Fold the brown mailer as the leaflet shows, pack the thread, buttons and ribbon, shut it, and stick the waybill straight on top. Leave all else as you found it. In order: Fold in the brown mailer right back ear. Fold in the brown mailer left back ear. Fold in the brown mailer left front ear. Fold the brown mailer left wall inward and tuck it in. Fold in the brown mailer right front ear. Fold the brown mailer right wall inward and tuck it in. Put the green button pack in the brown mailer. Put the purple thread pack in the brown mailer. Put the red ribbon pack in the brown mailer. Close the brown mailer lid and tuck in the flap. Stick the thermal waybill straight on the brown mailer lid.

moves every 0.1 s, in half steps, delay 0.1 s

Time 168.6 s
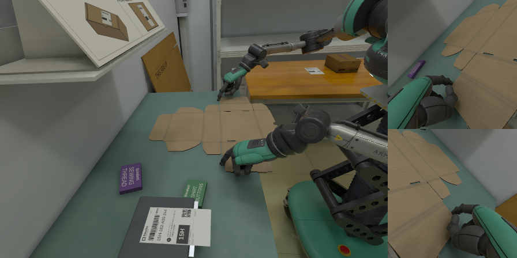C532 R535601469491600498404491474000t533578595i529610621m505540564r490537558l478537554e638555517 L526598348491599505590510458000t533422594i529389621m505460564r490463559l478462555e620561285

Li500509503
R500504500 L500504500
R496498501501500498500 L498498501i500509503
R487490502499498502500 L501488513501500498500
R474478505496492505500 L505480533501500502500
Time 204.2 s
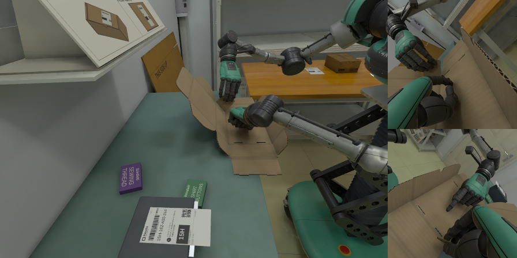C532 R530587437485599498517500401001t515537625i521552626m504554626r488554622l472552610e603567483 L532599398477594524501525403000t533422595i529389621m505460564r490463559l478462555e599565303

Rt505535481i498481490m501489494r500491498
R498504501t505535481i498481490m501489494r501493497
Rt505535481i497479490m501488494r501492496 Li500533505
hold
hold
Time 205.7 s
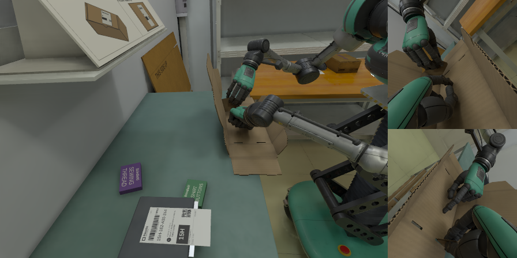C532 R536590430457590511475500403000t514539624i521550625m505552625r488554623l472550610e624582487 L532599398477594524501525403000t533422595i529389621m505460564r490463559l478462555e599565303

R503524488504534509500
R502522494503526505500
R500520500500518500500 Li500534505
hold
hold
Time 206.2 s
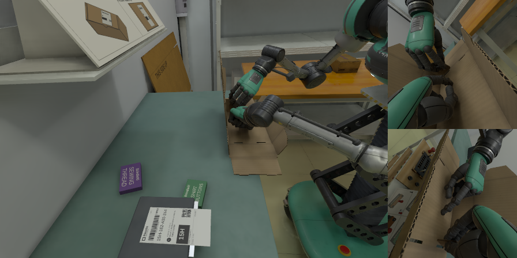C532 R537591428452585522458499409000t514539624i522549625m504552626r487554622l471550610e629585484 L532599398477594524501525403000t533422595i529389621m505460564r490463559l478462555e599565303

Rt508535481r502492496l503497499
R498520506
R498524506
R498528508
R498528508m501490494r500493497
R497528510t506536481i497481490m501489494r500496498l502498499
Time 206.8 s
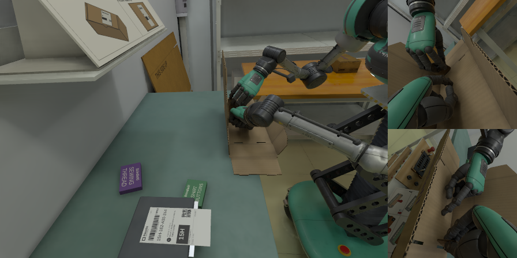C532 R537592427451585522458499409000t514539624i522550625m504552626r488554621l470550610e629585484 L533599398477594524502525403000t533422595i529389621m505460564r490463559l478462555e599565304

R497530510
L500540494482502499500
hold
hold
R495526509498504491500 L500536492484502497500
R496522507 L500532492488502499500
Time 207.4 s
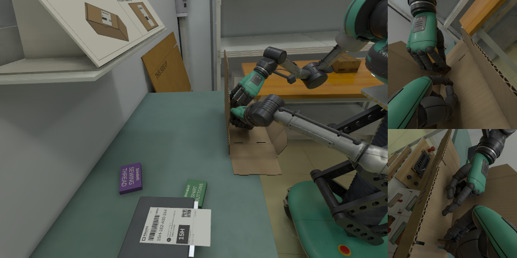C532 R537592427451584522458499409000t514539624i522549625m504552625r488554621l470550609e630585484 L533599398477594524502525403000t533422595i529390621m505460564r490463559l478462555e599565304

R494518507500504494500 L500524494492502498500
R492516506501504496500 L495518494494502498500
R486514506 L487516494494502498500
R479512507 L481518494492504498500i498527503
R477512508499506496500 L479520494i498527503
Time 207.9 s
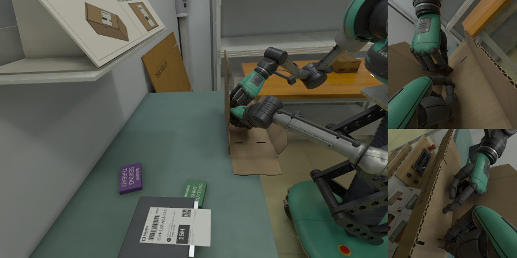C532 R537592427450583524457500410000t514539624i522549625m504552625r488554621l470550609e629585483 L532598399479594528502529404000t533422595i531398624m505460564r490463559l478462555e598565305

R477514508 L481522494i498524503
L487522494491502502500
Li496523502
Li495521502
Li495520502
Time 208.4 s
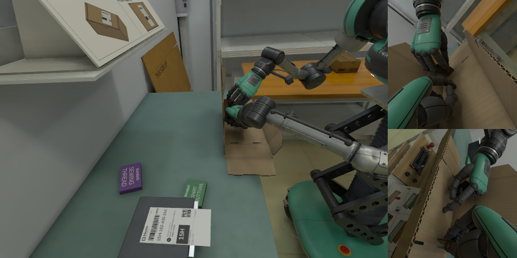C532 R535592427451584524456500410000t514539624i522549625m504552625r488554621l471550609e627585482 L529598399479594528500529404000t533422595i532399624m505460564r490463559l478462555e597565306

Li497519502
R491520508 Li497518502
R491524508 Li497517502
R491526510 Li497516502
R489528509 Li497514502
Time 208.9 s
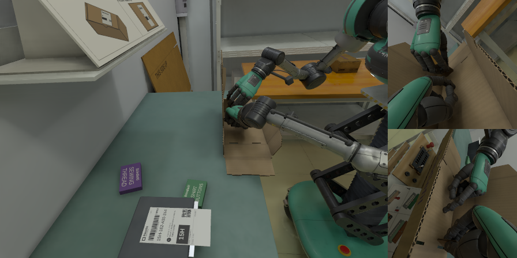C532 R534592427450583524456500410000t514539624i522549625m504552625r488554621l470549609e628585483 L529598399479594528499529404000t533422595i530398624m505460564r490463559l478462555e597565306

Li497513502
Li498512502
Li498511502
Li498510502
R491526510 Li499509502
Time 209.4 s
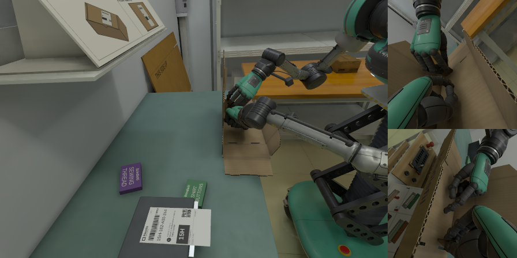C532 R534593427449583525456500410000t514539624i522550625m504551625r488553620l470548609e628585483 L529599398479594528499528404000t533422595i528396623m505460564r490463559l478462555e597565306

R491528510 L495518496i499509502
R491530510 L495518494494500498500i500508502
R490530512 L498516493497500497500i500507502
R490532512 L498514491i501507502
L498502491499500498500i501506502
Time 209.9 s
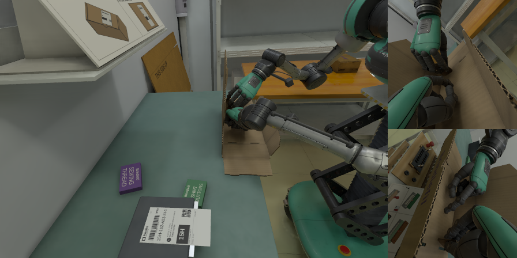C532 R534593427449582525456499410000t514539624i522550625m504551625r488553620l470548609e629585483 L530599397479594528500529404000t533422595i527393622m505460564r490463559l478462555e598565305

L499490489i502506502
L499474481497494497500
L501464467495486494500i501498500
L505470441495476490500i500493498
L503480418494466486500i500493497
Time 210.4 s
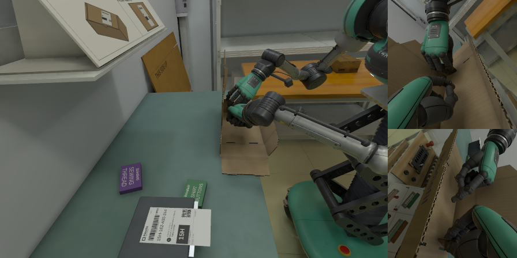C532 R534593427449582525456499410000t514539624i522550625m504551625r488552620l469548609e628585483 L531592388481595524511526404000t533422595i529395624m505460564r490463559l478462555e601561297

L500484408492458483500i500495498
L497486410492456483500
L493490410492458483500
L489492409492458483500e533452459
L481496413490456483500
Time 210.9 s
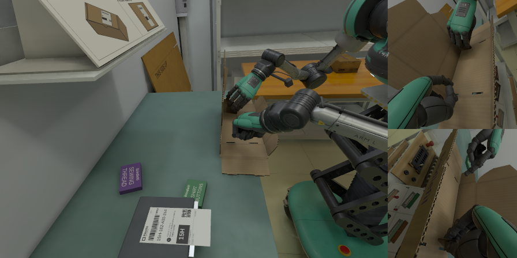C532 R534593427449582525456499410000t514539624i522550625m504551625r488552620l469548609e629585483 L531588362488599511551516416000t533422595i529390622m505460564r490463559l478462555e612550283

L471496421490456483500
L456498437492458483500
L442496456492462483500
R495532511 L444498478493472488500
L456500495494482492500
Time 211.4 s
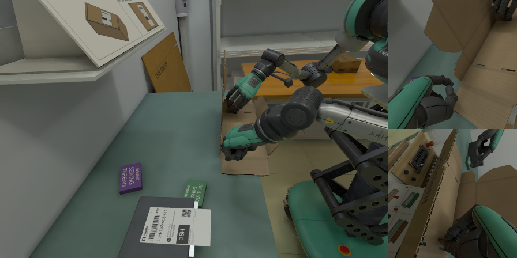C532 R534593427449582525456499410000t514539624i522550625m504551625r488552620l469548609e629585483 L521587346500600503579502439000t533422595i529390622m505460564r490463559l478462555e609547284

L474502503497490497500
hold
hold
hold
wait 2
L493504502
